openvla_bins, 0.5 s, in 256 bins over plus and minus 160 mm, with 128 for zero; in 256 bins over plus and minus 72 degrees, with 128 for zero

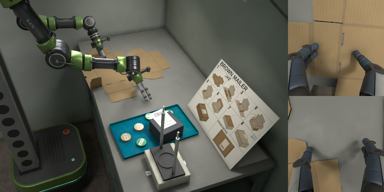R -5 -29 1539, 33 70 63, 35 52 -78, 126, tips 0 -71 148, 12 74 147, -12 75 146. L -255 -244 1792, 22 66 72, 38 62 -68, 89, tips 0 53 145, 12 -52 147, -12 -55 146. Base. Camera 1814, 0 -75 -66

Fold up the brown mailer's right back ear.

122 92 116 128 128 128 255 128 126 126 128 128 128 128 128 128 128 128 128 128 128 128 178 128 128 128 128 128 128 128 127 128 128 128 128
